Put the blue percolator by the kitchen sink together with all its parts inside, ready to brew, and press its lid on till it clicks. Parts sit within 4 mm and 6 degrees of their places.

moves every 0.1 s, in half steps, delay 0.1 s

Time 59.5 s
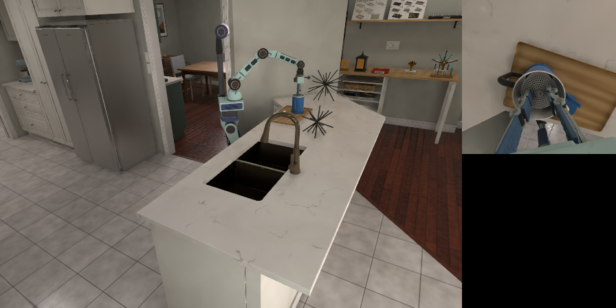C527 R648690915500600500500500400034e564594922

hold
R496486498
R490468494
R467458483
R443458470500500500516
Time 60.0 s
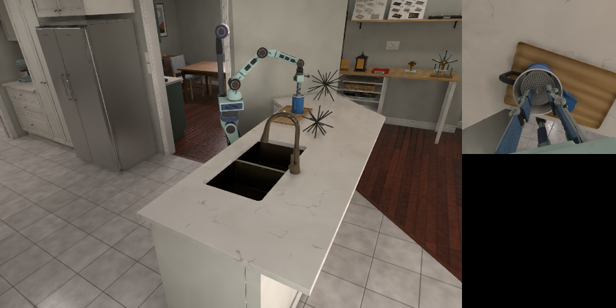C527 R646686914500600500500500400034e563592922

R426472459
R416492453
R414512452
R418528455
R428550461
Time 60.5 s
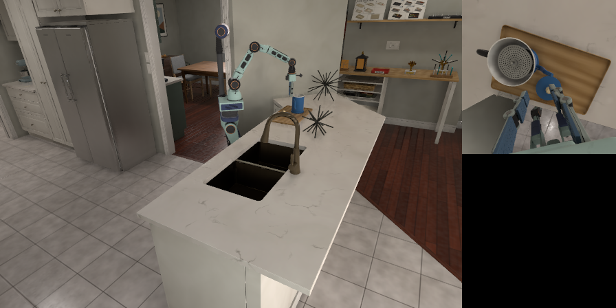C527 R625683903501600500500500400050e547579918

R443568470
R463582480
R479584487498502502500
R488568494
R496544500
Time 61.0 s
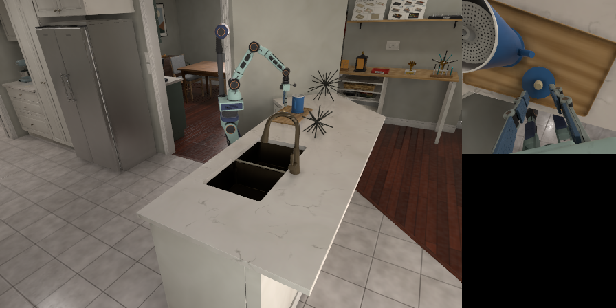C527 R613703896499600500500500400050e546578915

R498520500
hold
R500500500
hold
R500502500
R500514500
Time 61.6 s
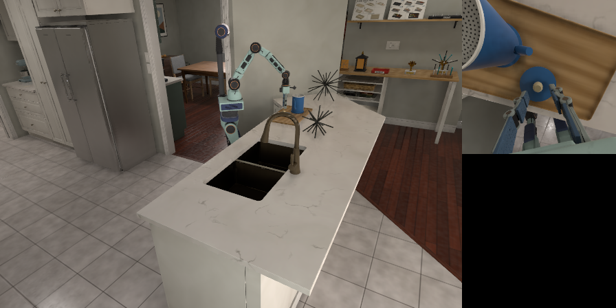C527 R613707896500600499500499400050e548580915

R498528502
R500544502
R500554502
R500546500
R500532500
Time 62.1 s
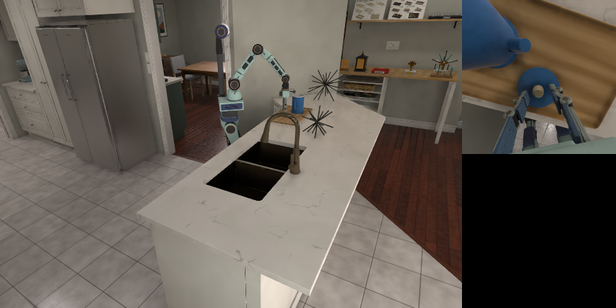C527 R612717897499600499500499400050e553584915

R500516500
hold
hold
R498498500500500500460
R500498500500500500460
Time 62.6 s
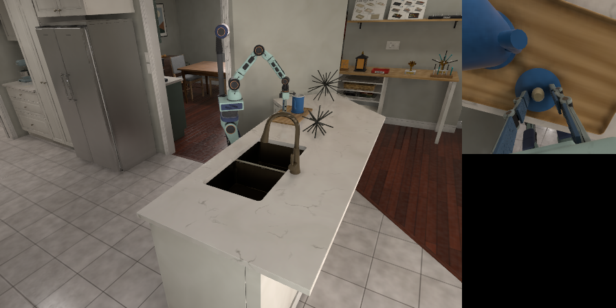C527 R612720896500600499500499400050e556586914

R500500500500500500460
R500500500500500500462
hold
hold
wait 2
R500482500
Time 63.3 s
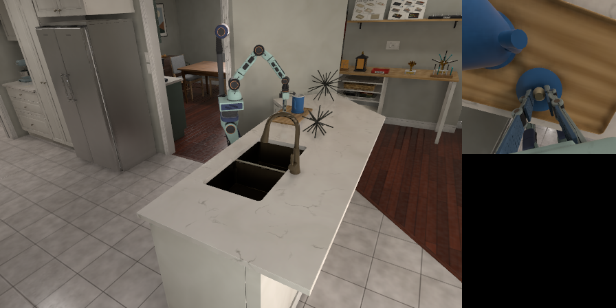C527 R612720896500600499500499400027e556586914

R500458500
R500426500
R500404500
R500392500
R502390500
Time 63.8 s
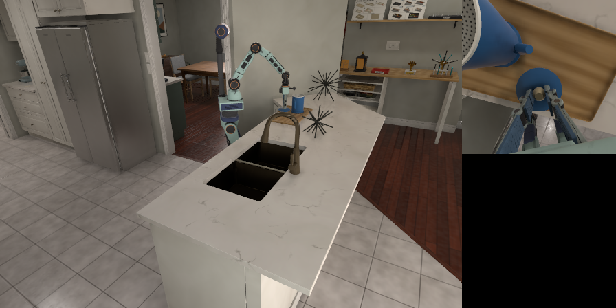C527 R612706896500600499500499400027e547579915

R504390502
R512396506
R539420520
R567450535
R590478546
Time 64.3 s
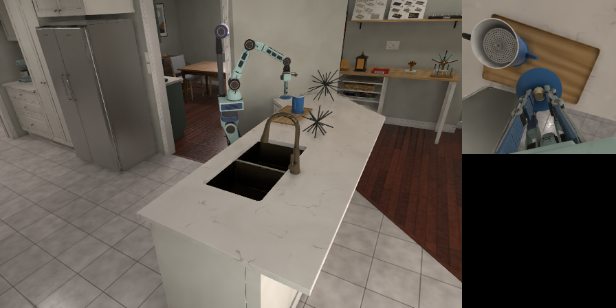C527 R616678898500600500499500400027e537574916

R596496550
R596500550
R590500548e567554521
R572500539e553546518
R549500526e536532509
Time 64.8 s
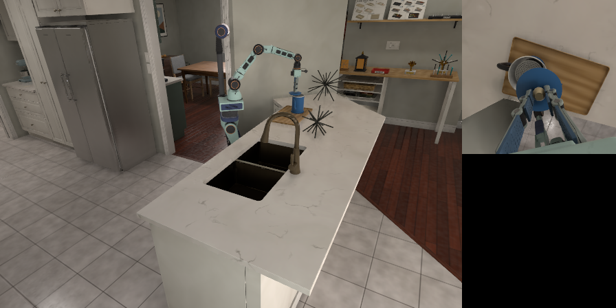C527 R641674911499600499499499400027e556586920

R524498511e516514503
R506500502502500498500e502504500
hold
hold
hold
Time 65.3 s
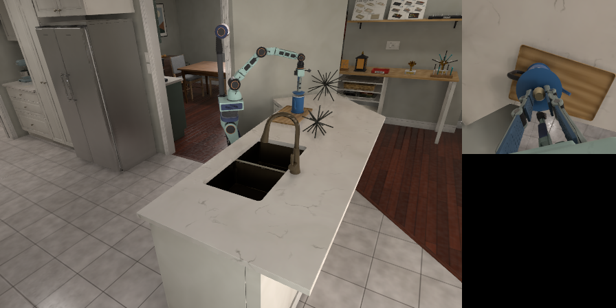C527 R647675915500600500499500400027e561591922

hold
R500514502
R500528502
R500532502
R500524502
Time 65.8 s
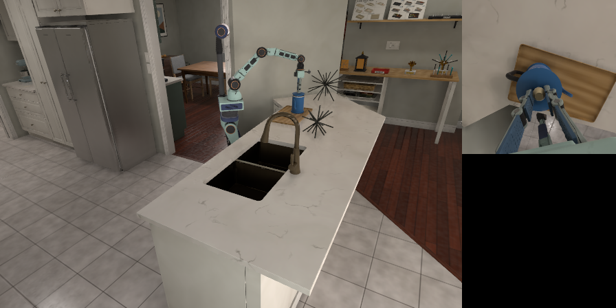C527 R647679915500600500499500400027e562591922

R498514500
hold
hold
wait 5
R498504498
R498510498
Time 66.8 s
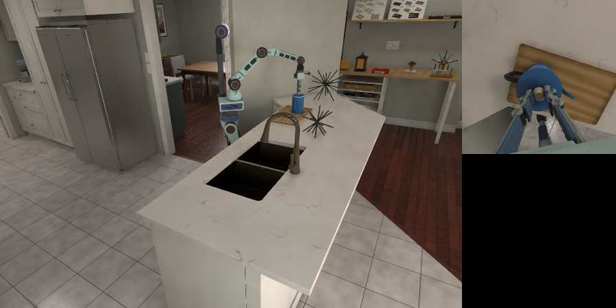C527 R647681915500600500500500400027e562592922

R498516498
R498522498
R498528498
R498532498
hold
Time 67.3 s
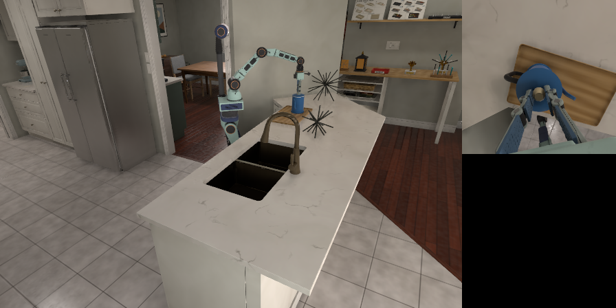C527 R647682915501600500499500400027e562592922

R498530498
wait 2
R498520498
R498512498
R498502498
R498496498
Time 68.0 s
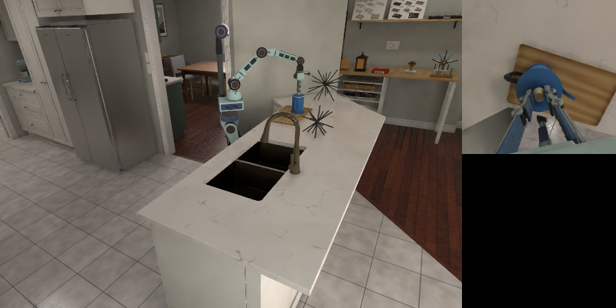C527 R647682915501600500499500400027e562592922

R498494498
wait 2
R498496498
R498498498500500500523
R498500498
hold
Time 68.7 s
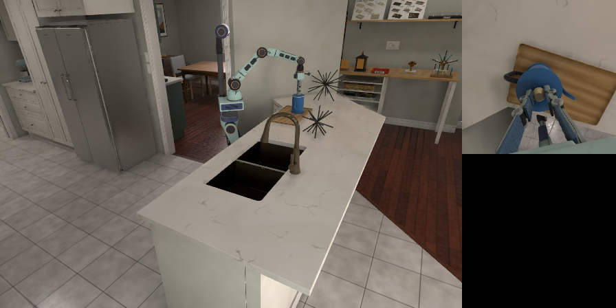C527 R647682915500600500499500400027e562592922

hold
hold
hold
R500496500500500500540
R500482500
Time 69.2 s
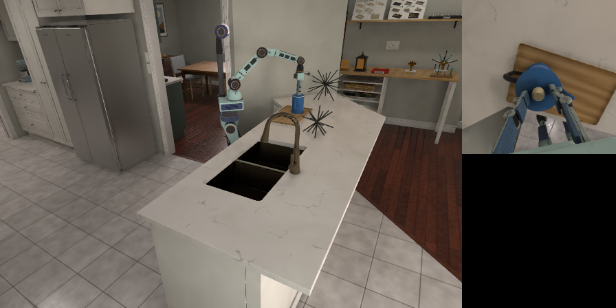C527 R647682915500600500499500400050e562592922

R498462500
R490436500
R476418499
R450418500
R426428501
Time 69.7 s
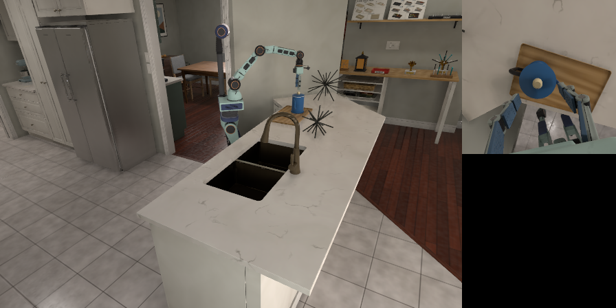C527 R643667915500600500499500400090e558588921

R416440501
R420450499
R438464499
R458476498
R478488499
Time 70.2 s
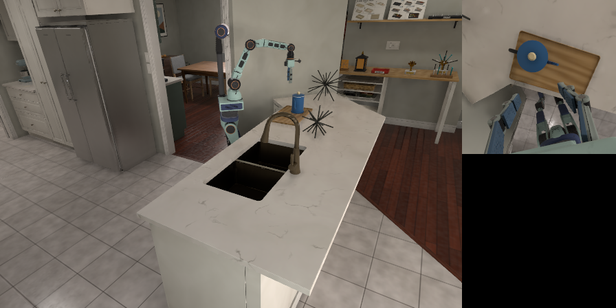C527 R624653915501600500499500400090e537574920

hold
hold
hold
hold
hold
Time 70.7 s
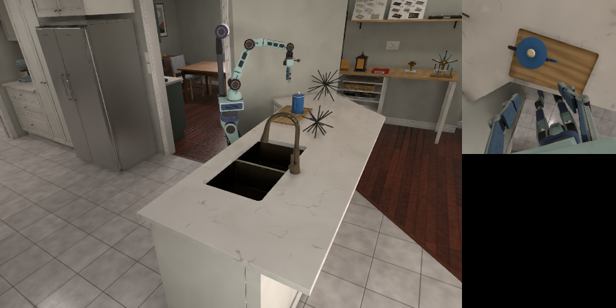C527 R622652915500600500499500400090e535573920

hold
hold
hold
hold
hold
